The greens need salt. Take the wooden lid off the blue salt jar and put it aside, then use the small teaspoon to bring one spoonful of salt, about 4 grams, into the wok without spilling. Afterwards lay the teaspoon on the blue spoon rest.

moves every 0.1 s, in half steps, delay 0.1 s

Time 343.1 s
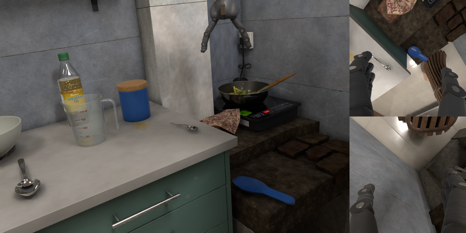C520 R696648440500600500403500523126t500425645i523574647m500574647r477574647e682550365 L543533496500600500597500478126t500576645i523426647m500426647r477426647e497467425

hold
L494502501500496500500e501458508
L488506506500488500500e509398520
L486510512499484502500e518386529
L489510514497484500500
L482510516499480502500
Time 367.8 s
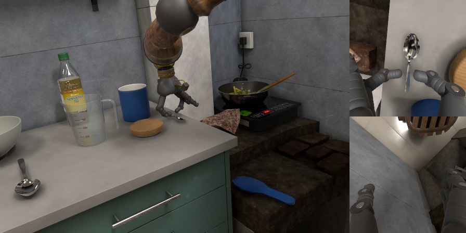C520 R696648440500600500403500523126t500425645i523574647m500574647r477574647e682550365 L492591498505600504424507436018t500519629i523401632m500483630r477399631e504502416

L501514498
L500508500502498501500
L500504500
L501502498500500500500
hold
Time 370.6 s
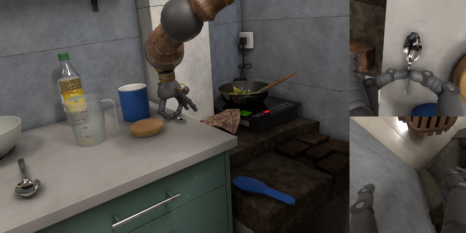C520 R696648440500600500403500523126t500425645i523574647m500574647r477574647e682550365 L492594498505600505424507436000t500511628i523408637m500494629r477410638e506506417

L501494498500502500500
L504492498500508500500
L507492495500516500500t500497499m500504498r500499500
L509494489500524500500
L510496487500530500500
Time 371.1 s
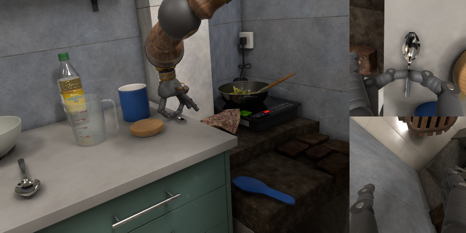C520 R696648440500600500403500523126t500425645i523574647m500574647r477574647e682550365 L493592497505600504419507442000t500510628i523409638m500494630r477408637e505504416

L513498487500534500500m500505498
L514500486500536500500
L514500486500536500500
L514498486501536498500
L514498486501536498500
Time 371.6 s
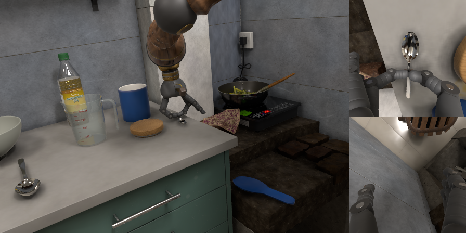C520 R696648440500600500403500523126t500425645i523574647m500574647r477574647e682550365 L497592494506600503404507472000t500510628i523409638m500494631r477408638e503501414

L513500487500536500500
L513500487500536500500
L512500484500534500500
L512500484500534500500
L513500487500536500500
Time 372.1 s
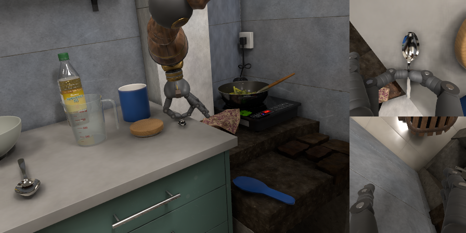C520 R696648440500600500403500523126t500425645i523574647m500574647r477574647e682550365 L500592490507600501400507505000t500510628i523409638m500494631r477408638e501498412

L513498487500536500500
L513498487500536500500
L511500486498536499500
L514500486498534499500m500505496
L514500486500534500500
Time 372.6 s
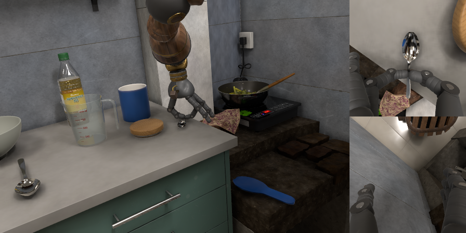C520 R696648440500600500403500523126t500425645i523574647m500574647r477574647e682550365 L503592486507600498407507536000t500510628i523409638m500494631r477408638e500495411

L513502487500534500500
L509504489500530500500
L507508491500520500500
L504510495500510500500
L501508498500504500500
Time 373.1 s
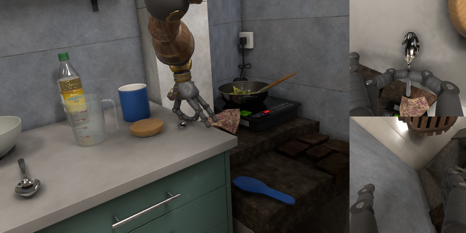C520 R696648440500600500403500523126t500425645i523574647m500574647r477574647e682550365 L506593483506600496421507561000t500510628i523409638m500494630r477408638e499494410

hold
hold
Lt500499500m500503499
L500502500t500500501m500501500
Lt500502500m500498500
Lt500503500m500497500
